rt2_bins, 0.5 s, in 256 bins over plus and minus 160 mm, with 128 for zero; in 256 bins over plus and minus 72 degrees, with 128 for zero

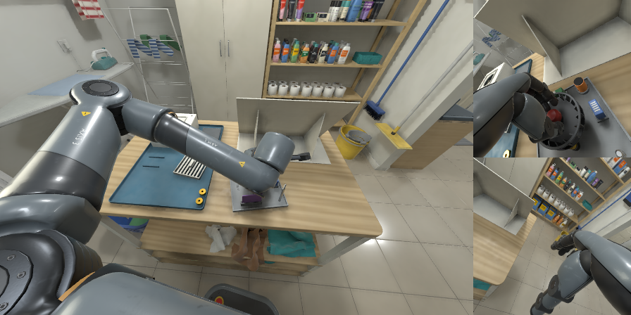R 380 -419 372, 1 0 -100, 100 0 1, 96, tips 17 -13 122, 29 106 123, 6 107 125, -18 107 121. L 488 36 86, 0 -2 -100, -87 -49 1, 30, tips 17 -23 123, 26 -70 124, 6 -69 124, -13 -40 66. Base. Head 15 45. Camera 129 20 513, 68 18 -71, 25 -97 0

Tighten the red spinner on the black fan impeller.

0 128 128 128 128 128 128 0 128 128 128 128 128 128 128 128 128 128 128 128 129 129 128 129 128 167 223 129 120 126 128 132 127 128 132 126 128 128 128 128 128 128 128 128
